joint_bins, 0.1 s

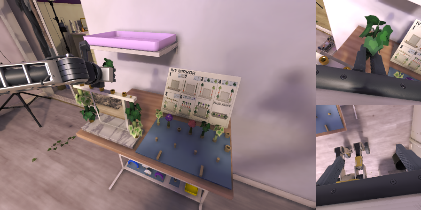R joints 140 56 -109 96 -61 110 -140, 388 -300 413, 0 0 -100, 0 -100 0, 110. L joints 121 80 -121 119 34 -55 -106, 534 401 303, 87 23 -43, 25 -97 0, 11. Torso joints 346. Base. Head 21 35. Camera 122 32 516, 77 29 -57, 36 -93 0

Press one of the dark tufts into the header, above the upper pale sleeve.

128 128 128 128 128 128 128 255 129 140 132 122 138 136 108 17 128 128 128 128 128 128
